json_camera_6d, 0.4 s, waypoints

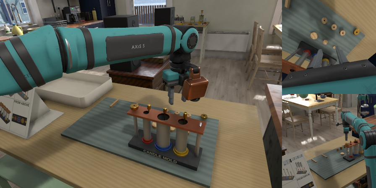R 139 21 664, 4 88 48, 94 -19 27, 44. Camera 489, -5 -88 -48
{"arm": {"position": [0.139, 0.021, 0.664], "rotation": [-0.325, -0.437, 0.838, 0.945, -0.192, 0.266], "gripper": 0.044}}

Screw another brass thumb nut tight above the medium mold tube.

{"arm": {"position": [0.228, 0.046, 0.719], "rotation": [-0.747, -0.284, 0.601, 0.663, -0.391, 0.639], "gripper": 0.044}}
